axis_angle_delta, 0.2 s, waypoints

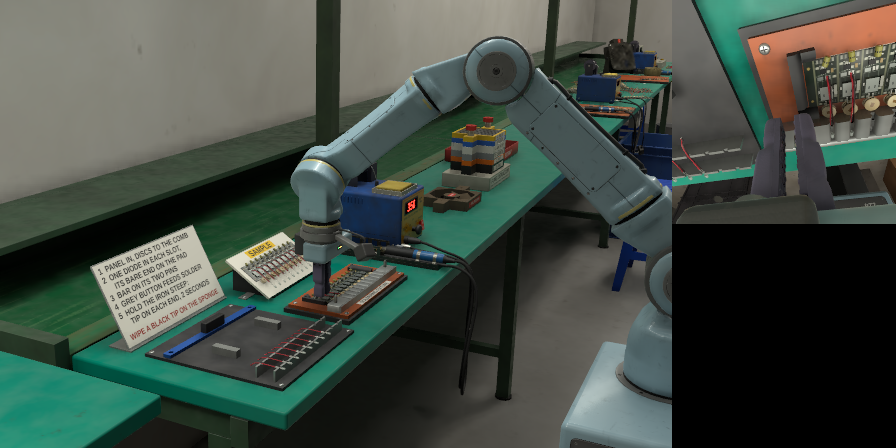R 617 102 44, 0 0 -100, 1 -100 0, 8. Base. Camera -7 1282 546, 43 -86 -28, -89 -45 1

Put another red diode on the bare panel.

position: -1.3 5.1 0.0; gripper: 0.9
base: 0.0 0.0 0.0
